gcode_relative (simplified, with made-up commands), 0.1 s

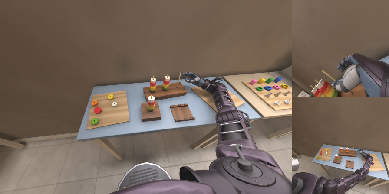R 547 -354 973, 3 99 12, 100 -3 0, 33, tips 13 17 104, 20 62 105, 5 62 105, -8 34 56, -18 33 50. Base. Camera 127 -19 1351, 64 -13 -76, -20 -98 0

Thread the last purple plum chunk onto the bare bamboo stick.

G91 G1 X1.5 Y0.6 Z1.0 A-1.3 B0.8 C0.0 S32.7
